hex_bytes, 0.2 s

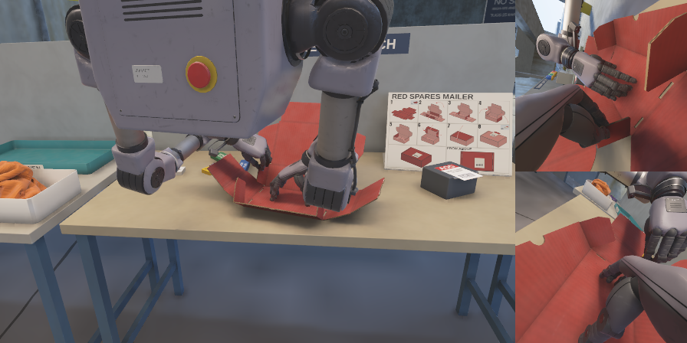R 81 505 1035, -2 100 2, -90 -3 44, 96, tips 16 -10 123, 26 103 125, 5 104 125, -16 104 122, -39 99 105. L -6 433 1147, 24 82 51, -92 2 40, 0, tips 15 -38 125, 21 -51 125, 5 -52 125, -11 -46 119, -29 -49 110. Base. Camera 520, -1 37 93, 100 4 0

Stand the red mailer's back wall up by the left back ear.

8008008008008008002048008008008008008008008008008008008008008008008A4804813800800800FEC800800800800800800800800800800800800800800800800800800
